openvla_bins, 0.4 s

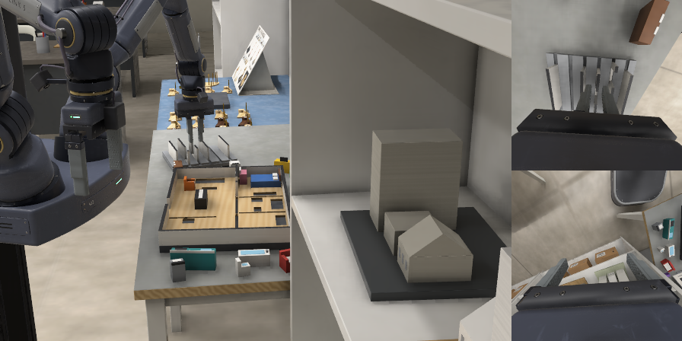R -243 5 1121, 2 94 33, 25 -32 91, 110. L -182 -99 2182, 2 95 32, -95 12 -28, 19. Base. Camera 709, -2 -94 -33

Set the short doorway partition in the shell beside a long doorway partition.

128 128 128 128 128 128 255 128 130 129 129 128 128 44 128 128 128
